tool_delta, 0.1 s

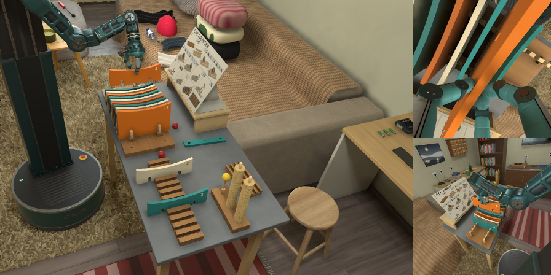R -245 975 1563, 0 100 -1, -41 1 91, 5, tips 0 -19 153, 6 4 148, -6 3 151. Base. Camera 2014, 8 66 75, 99 -11 0

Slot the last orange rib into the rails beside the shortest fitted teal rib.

R495550519499501501503t500524487i483490488m523486481 B500500500
